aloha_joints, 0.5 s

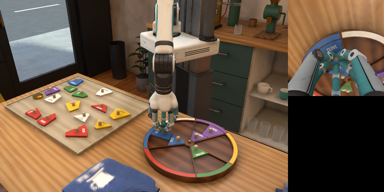R joints -57 42 98 0 39 -71, 364 466 59, 0 0 -100, -61 79 0, 17, tips 0 -16 147, 16 -5 146, 10 13 146, -10 14 146, -16 -5 147. Torso joints 758. Base. Camera 803 1179 637, -40 -79 -47, -88 47 -3
[-0.992, 0.740, 1.713, 0.000, 0.687, -1.239, 0.11, 0.000, -0.016, 0.147, 0.016, -0.005, 0.146, 0.010, 0.013, 0.146, -0.010, 0.014, 0.146, -0.016, -0.005, 0.147, 0.758, 0.000, 0.000, 0.000]

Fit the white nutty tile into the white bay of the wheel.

[-0.858, 0.654, 1.788, 0.001, 0.699, -1.401, 0.16, 0.000, -0.020, 0.147, 0.020, -0.006, 0.146, 0.012, 0.017, 0.146, -0.012, 0.017, 0.146, -0.020, -0.006, 0.147, 0.758, 0.000, 0.000, 0.000]
